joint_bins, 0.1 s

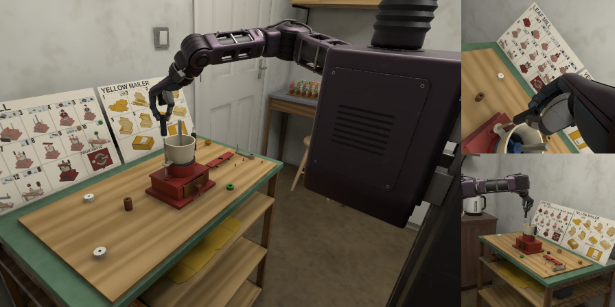R joints 102 26 -101 97 67 -61 58, 566 4 281, 3 -2 -100, 93 36 2, 9, tips 14 27 104, 21 47 105, 6 48 105, -9 34 50, -18 35 43. Torso joints 720. Base. Camera -35 441 523, 57 -70 -43, -76 -65 5

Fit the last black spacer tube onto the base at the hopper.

127 128 128 128 126 128 129 0 128 128 128 128 128 128 128 128 128 128 128 128 128 128 128 128 128 128 128
